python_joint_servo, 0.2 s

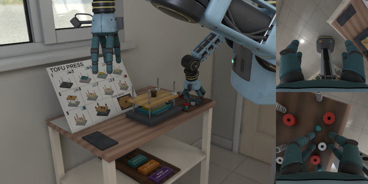R joints 55 113 -99 130 -124 65 54, 190 -509 29, -14 -31 -94, -92 40 0, 34, tips 19 -25 131, 19 25 131, -19 25 131, -19 -26 131. L joints 119 24 -99 80 -65 97 -35, 495 87 347, 0 0 -100, 0 -100 0, 112, tips 19 66 131, 19 -66 131, -19 -66 131, -19 66 131. Torso joints 688. Base. Camera 334 778 489, 11 -95 -31, -99 -10 -3
right.servo_j([0.960, 1.980, -1.734, 2.265, -2.164, 1.135, 0.939])
right.gripper.move(0.034)
right.move_thumb(0.019, -0.025, 0.131)
right.move_index(0.019, 0.025, 0.131)
right.move_middle(-0.019, 0.025, 0.131)
right.move_ring(-0.019, -0.026, 0.131)
left.servo_j([2.070, 0.411, -1.733, 1.389, -1.130, 1.697, -0.602])
left.gripper.move(0.112)
left.move_thumb(0.019, 0.066, 0.131)
left.move_index(0.019, -0.066, 0.131)
left.move_middle(-0.019, -0.066, 0.131)
left.move_ring(-0.019, 0.066, 0.131)
torso.move(0.688)
base.move(0.000, 0.000, 0.000)

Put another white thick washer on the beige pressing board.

right.servo_j([0.960, 1.976, -1.735, 2.263, -2.165, 1.135, 0.942])
right.gripper.move(0.025)
right.move_thumb(0.019, -0.020, 0.131)
right.move_index(0.019, 0.020, 0.131)
right.move_middle(-0.019, 0.021, 0.131)
right.move_ring(-0.019, -0.022, 0.131)
left.servo_j([2.070, 0.409, -1.733, 1.386, -1.130, 1.699, -0.603])
